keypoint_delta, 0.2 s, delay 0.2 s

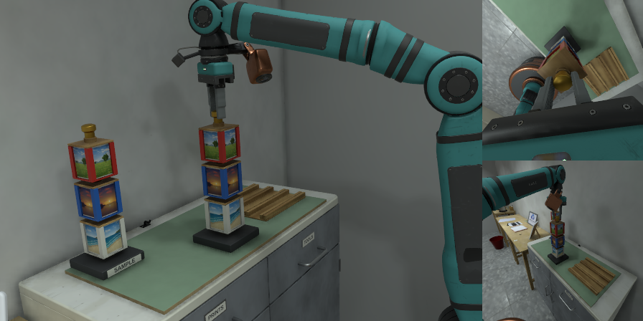R -67 176 1123, 0 100 0, -44 0 90, 31. Camera 520, -1 26 97, 100 6 0

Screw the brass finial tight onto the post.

R500500500504500490496500509
